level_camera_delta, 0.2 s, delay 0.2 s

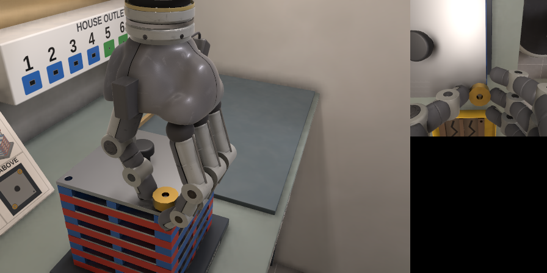R -36 260 318, 0 100 0, 90 0 -43, 26, tips 0 -24 176, 30 23 178, 0 25 179, -30 22 178. Base. Camera 462, 2 51 86, 100 -4 0

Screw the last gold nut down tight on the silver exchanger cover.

R500501500500526500482t500514495i500492498m500490497r500492498 B500500500
